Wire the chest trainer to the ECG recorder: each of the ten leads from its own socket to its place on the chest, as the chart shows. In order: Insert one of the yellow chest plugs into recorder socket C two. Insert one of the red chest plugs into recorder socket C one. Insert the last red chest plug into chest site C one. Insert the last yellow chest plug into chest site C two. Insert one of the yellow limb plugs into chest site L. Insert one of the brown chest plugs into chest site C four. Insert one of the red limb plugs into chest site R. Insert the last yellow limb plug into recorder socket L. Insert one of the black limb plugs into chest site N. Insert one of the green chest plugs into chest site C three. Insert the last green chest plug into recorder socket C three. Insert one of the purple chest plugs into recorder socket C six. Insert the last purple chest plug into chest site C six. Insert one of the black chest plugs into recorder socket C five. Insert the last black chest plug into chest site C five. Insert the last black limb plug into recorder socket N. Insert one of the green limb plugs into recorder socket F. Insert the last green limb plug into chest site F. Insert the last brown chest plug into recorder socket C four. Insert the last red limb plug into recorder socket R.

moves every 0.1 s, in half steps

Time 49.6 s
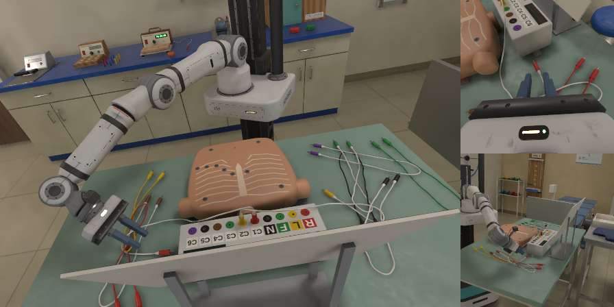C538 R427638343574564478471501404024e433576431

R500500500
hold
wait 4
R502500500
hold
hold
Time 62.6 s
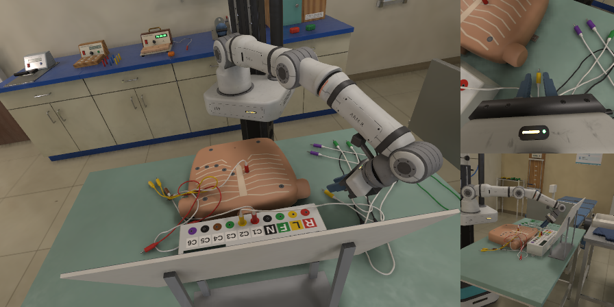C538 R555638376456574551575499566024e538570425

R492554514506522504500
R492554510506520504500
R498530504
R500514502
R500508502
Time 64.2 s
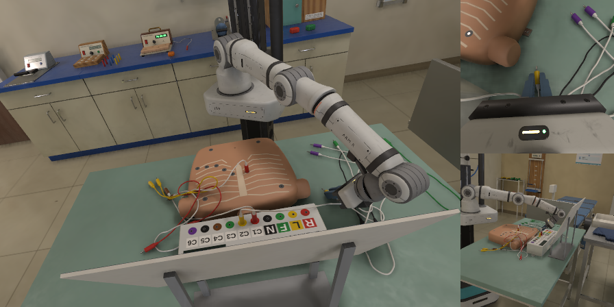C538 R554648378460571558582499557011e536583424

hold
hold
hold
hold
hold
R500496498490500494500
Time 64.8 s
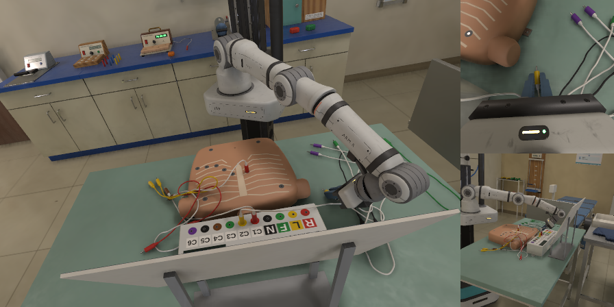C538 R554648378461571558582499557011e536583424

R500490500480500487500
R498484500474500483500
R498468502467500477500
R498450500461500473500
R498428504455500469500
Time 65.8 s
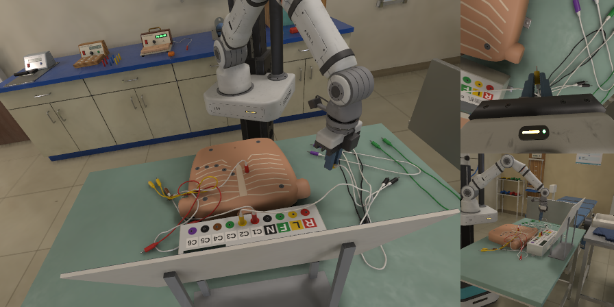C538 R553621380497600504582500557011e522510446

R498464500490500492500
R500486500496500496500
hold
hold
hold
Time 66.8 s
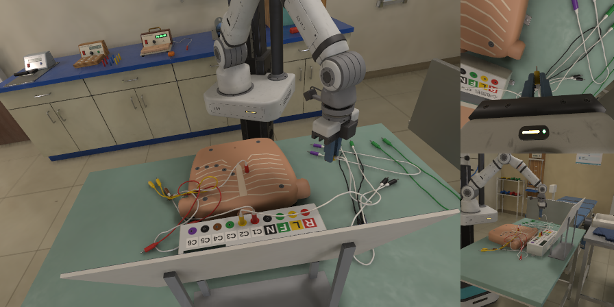C538 R553616380501600500582499557011e519505450

hold
hold
hold
hold
hold
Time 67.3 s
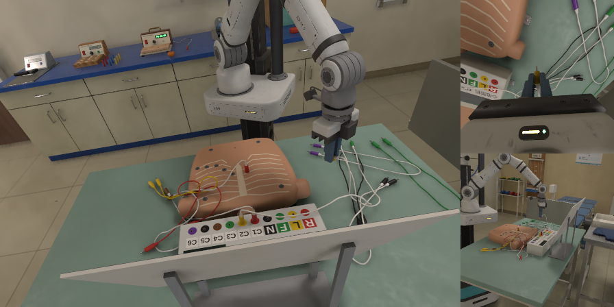C538 R553616380501600500582499557011e519505450

hold
hold
hold
hold
hold
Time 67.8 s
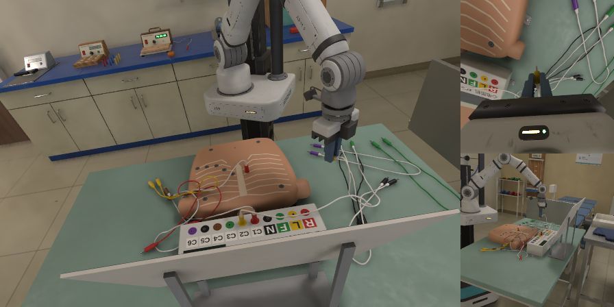C538 R553616380501600500582499557011e519505450

R488496512502494496500
R477492525506488490500
R457488539510482482500
R443484545511480476500
R431482548509478470500
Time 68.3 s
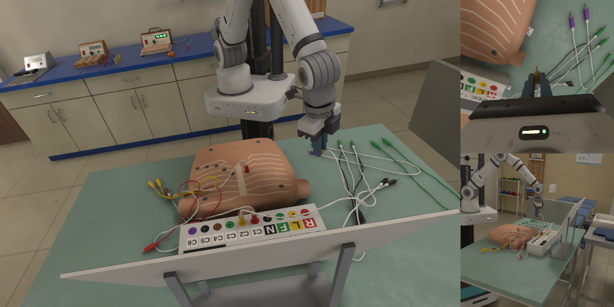C538 R545614387512599506574487566011e512500453

R425480546505480468500
R421480538499482466500
R417478532493486466500
R413478524485492466500
R408478516479496469500
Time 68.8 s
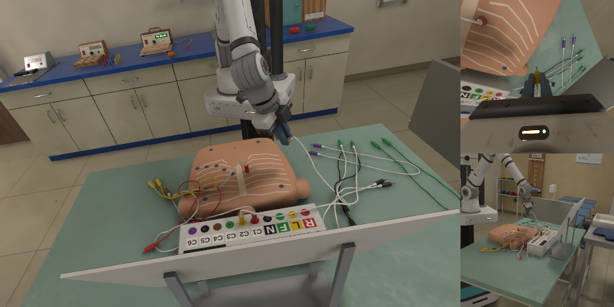C538 R525609396540591506558470576011e495492460

R404480506473498473500
R402480501469500477500
R402482497466502483500
R402486495462504487500
R406494492460506491500
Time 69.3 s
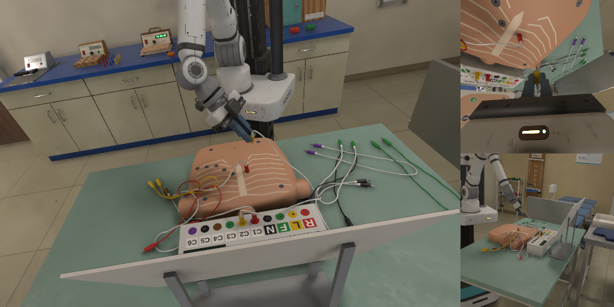C538 R500604396558580481553481582011e480489468

R414504494462506495500
R434524496470504499500
R458544497480504501500
R480570499490502502500
R494586500
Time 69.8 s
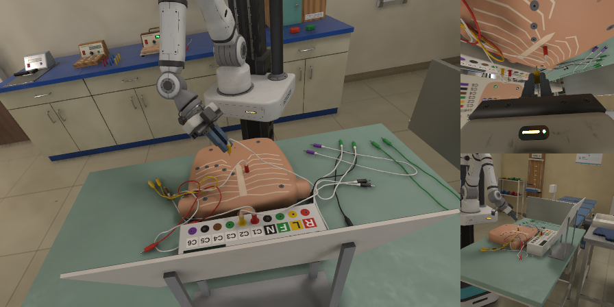C538 R486612394558572461556499583011e470492464

R500584500
R502564500
R500534500
R500512502
hold
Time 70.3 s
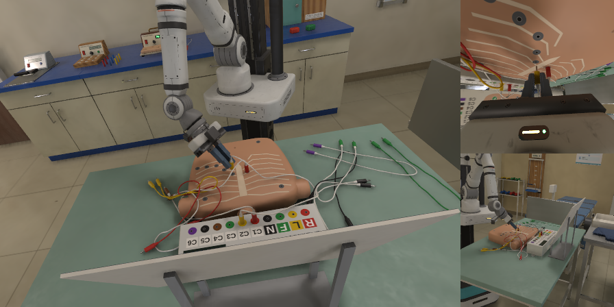C538 R486626394558572461556500583011e466500454

hold
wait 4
R500502500
R498506500
R498510498
R498510498
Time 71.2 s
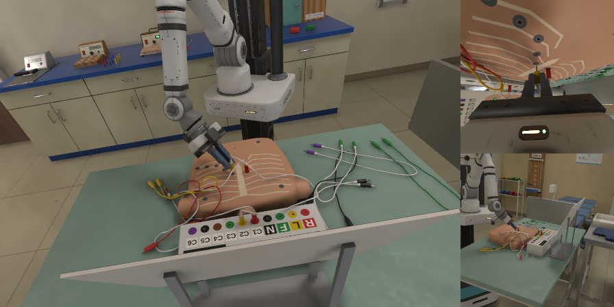C538 R485627394558572461556500583011e466501454

R500510500
R500510502
R500512502
R500512500
R500514500
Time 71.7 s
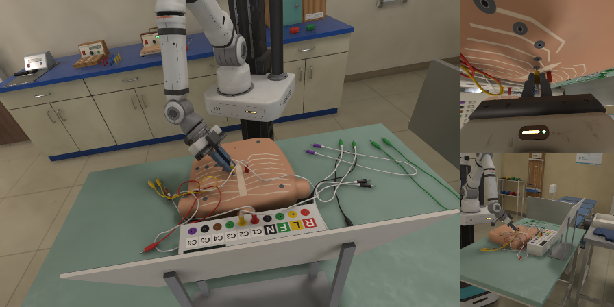C538 R485629394558571461556500583011e465502452

R500514502
R500514502
R500520500
R500520500
hold
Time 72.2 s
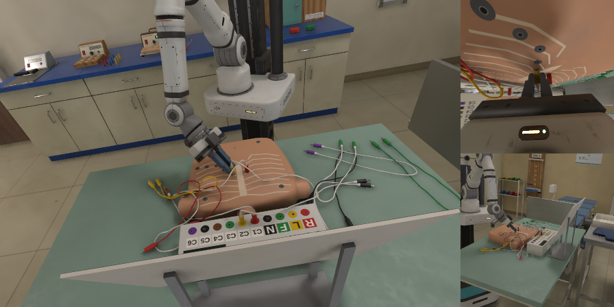C538 R485631394559570460556500583011e464504450

R500500498502500502500
hold
hold
hold
hold
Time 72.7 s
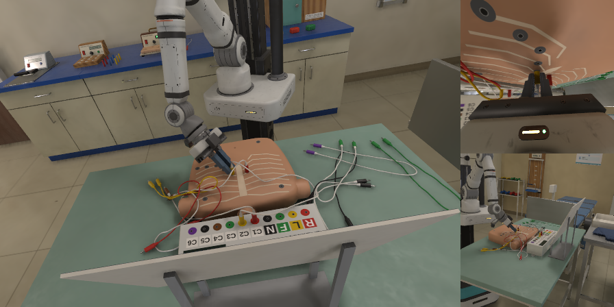C538 R485631394558572461556499583011e465504451

hold
R502502500
R502506500
R502506500500500500500
hold
R502504500
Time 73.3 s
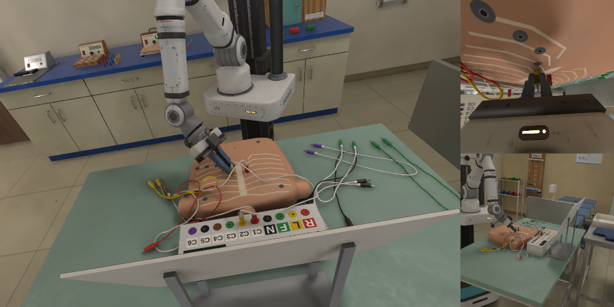C538 R485631394558571461556500583011e464504450

R502500500
hold
hold
R502500500500500500513
hold
hold
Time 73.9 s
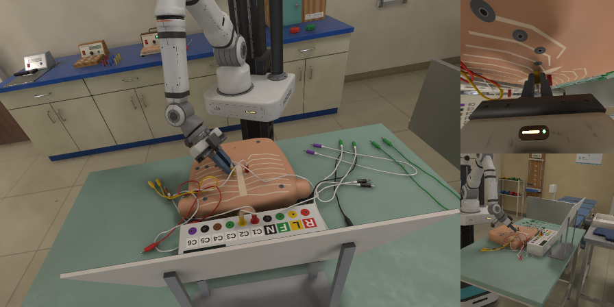C538 R485631394558572461556500583016e465504451

hold
hold
hold
R498496502
R486484510
R472466519
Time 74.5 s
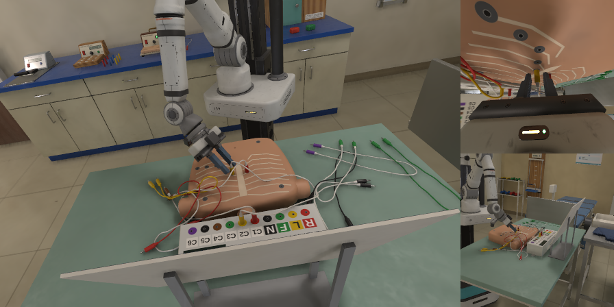C538 R484630395558572461556500583024e464503452

R453442531
R439424540
R427416540506498498500
R425420532514496498500
R426438512528492499500
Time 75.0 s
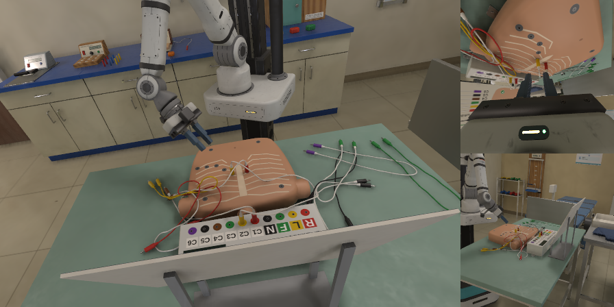C538 R467611404559573466555494583024e462493468

R434458496538488503500
R438476484548488511500
R437486480551490521500
R437492480553494529500
R440496482551496535500
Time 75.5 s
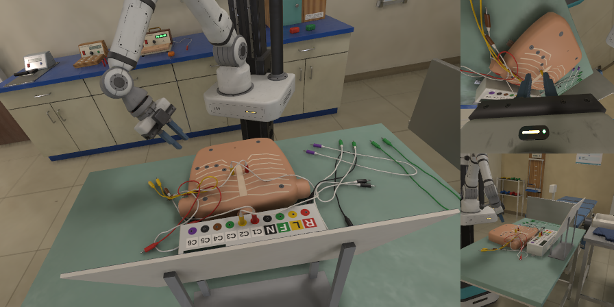C538 R451605400548588505552467579024e460497462

R442500481549500541500
R446504481547502547500
R452510483545506551500
R456516485543508553500
R460520487539508555500
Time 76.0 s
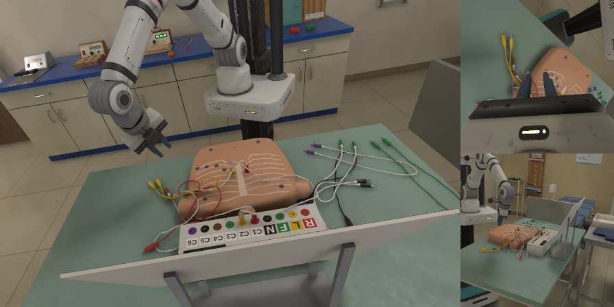C538 R438607396511591541570464562024e462506448

R462524487535506557500
R466528489534506559500
R468534491532506561500
R468548493526506561500
R470564495521504557500
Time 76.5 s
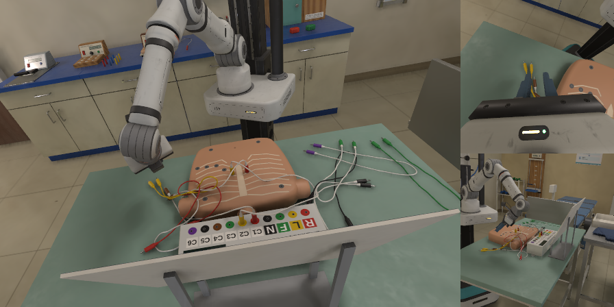C538 R429616394470571563586491550024e467522433

R476586505513500538500
R484600514506500518500
R487588520
R490564518
R494532510
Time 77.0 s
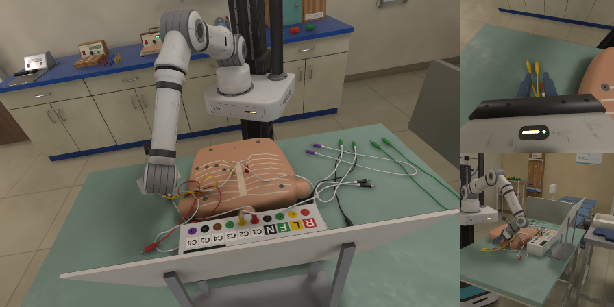C538 R425636397462564567587500550024e465537425

R498512504
hold
hold
hold
R489504522504498490495
R477510545507498478500
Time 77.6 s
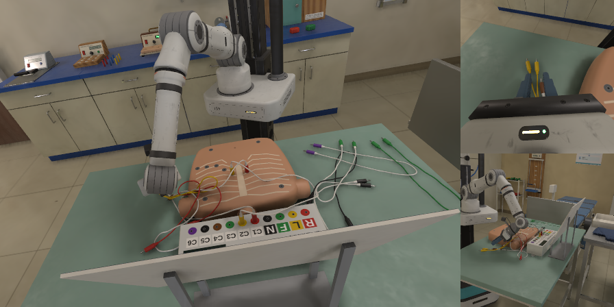C538 R424637398463564567586497550024e464537425

R471520557509500472500
R475526551509500474500
R485524532508500482500
R492516514
R498510504
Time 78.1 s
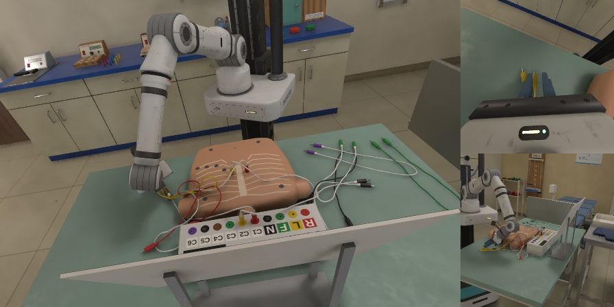C538 R419643408475566571584479549019e457538427

R500508502
hold
R498502500
R496500498
R492500496498500502500
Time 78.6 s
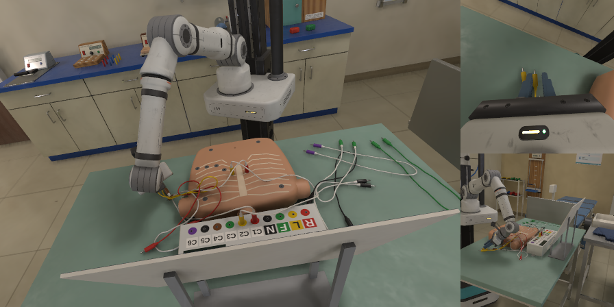C538 R418644409475566571584479550019e456539427

R496502496496500506500
R500504498494500512500
R500504498490500516500
R496504498490500516500
R498506500490500514500
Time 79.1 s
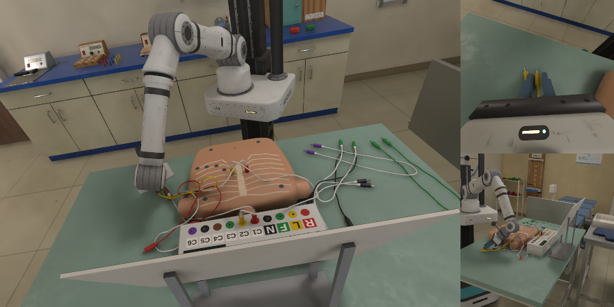C538 R417645408468567567586491550019e458537427

R500508502492500514500
R504510502494502510500
R504510502496500506500
R502512502
hold
